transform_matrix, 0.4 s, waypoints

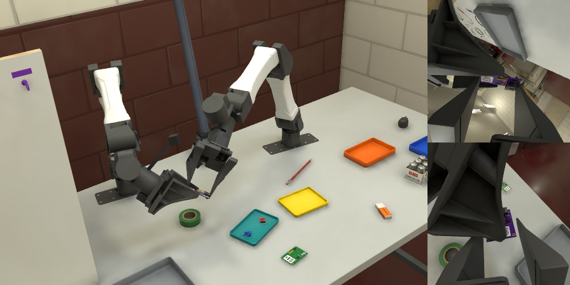R 395 -189 172, 46 67 -59, 89 -30 35, 56. L 397 -174 175, 67 -62 -42, 44 78 -45, 59. Camera 1344 -500 875, -81 32 -49, 40 91 -6
right matrix: -0.060 0.888 0.457 0.395 0.685 -0.296 0.666 -0.189 0.726 0.353 -0.590 0.172; gripper: 0.056
left matrix: -0.605 0.436 0.667 0.397 -0.117 0.779 -0.615 -0.174 -0.788 -0.450 -0.421 0.175; gripper: 0.059

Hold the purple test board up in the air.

right matrix: -0.064 0.881 0.469 0.398 0.689 -0.301 0.659 -0.190 0.722 0.366 -0.588 0.173
left matrix: -0.603 0.456 0.654 0.395 -0.096 0.773 -0.628 -0.176 -0.792 -0.441 -0.422 0.175; gripper: 0.056
